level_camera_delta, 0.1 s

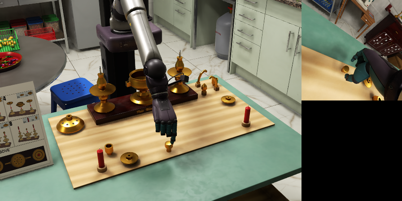R 46 731 1010, 0 100 0, 27 0 -96, 32, tips 15 15 124, 15 79 126, 6 44 74, -10 40 66, -21 39 60. Base. Camera 809, -1 50 86, 100 3 0

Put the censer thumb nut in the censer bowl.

R502508498500500500499t500500500i501500500m500500500r500500499l500500500 B500500500
